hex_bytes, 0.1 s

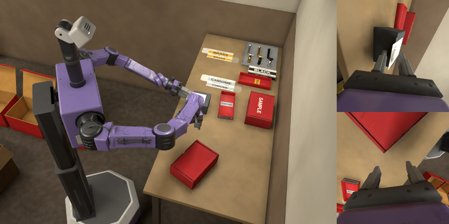R 154 1290 1053, 0 100 0, -95 0 -32, 70. L 157 1360 1384, 90 34 -26, 33 -94 -10, 35. Base. Camera 1440, 2 74 67, 100 -2 0

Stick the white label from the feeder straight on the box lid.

89B84A8008008018C74007FA800802800800800A20800800800
